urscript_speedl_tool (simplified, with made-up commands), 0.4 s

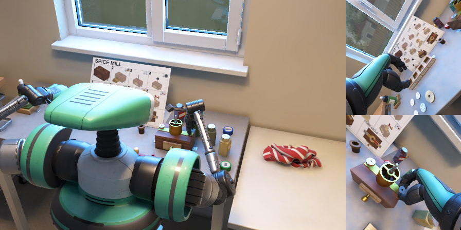R 74 960 1283, -3 100 2, 8 -2 100, 16, tips 15 30 124, 25 60 126, 6 63 125, -10 43 56, -22 42 51. L -447 814 1264, -6 89 45, -56 34 -76, 33, tips 16 -23 124, 24 -70 125, 6 -71 125, -10 -40 66, -21 -39 60. Base. Camera 1064, 0 57 83, 100 0 0

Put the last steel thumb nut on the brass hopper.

right: speedl(in_tool([0.000, 0.001, -0.002, -0.02, 0.00, 0.47]), a=5)
right: rq_move(253)
right: set_thumb([0.002, 0.008, -0.004])
right: set_index([-0.002, -0.005, -0.003])
right: set_middle([0.000, -0.002, -0.003])
right: set_ring([0.000, 0.000, 0.000])
right: set_little([0.000, 0.000, 0.000])
left: speedl(in_tool([0.000, 0.000, 0.000, 0.00, 0.00, 0.00]), a=5)
left: rq_move(167)
left: set_thumb([0.000, 0.000, 0.000])
left: set_index([0.000, 0.000, 0.000])
left: set_middle([0.000, 0.000, 0.000])
left: set_ring([0.000, 0.000, 0.000])
left: set_little([0.000, 0.000, 0.000])
set_base([0.000, 0.000, 0.000])
